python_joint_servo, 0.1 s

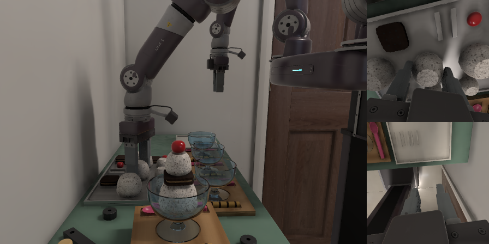R joints 34 0 41 119 0 20 -40, 275 -333 220, 0 0 -100, 11 -99 0, 30. L joints -15 64 30 48 0 38 -7, 539 59 41, 0 0 -100, -38 -93 0, 53. Torso joints 808. Base. Camera 448 701 272, -3 -98 -18, -100 3 1
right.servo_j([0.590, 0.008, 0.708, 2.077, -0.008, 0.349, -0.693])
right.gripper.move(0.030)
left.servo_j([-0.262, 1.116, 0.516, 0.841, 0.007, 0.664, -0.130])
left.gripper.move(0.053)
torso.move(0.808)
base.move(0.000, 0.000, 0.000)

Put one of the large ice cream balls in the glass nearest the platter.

left.servo_j([-0.263, 1.098, 0.520, 0.853, 0.007, 0.665, -0.128])
left.gripper.move(0.047)
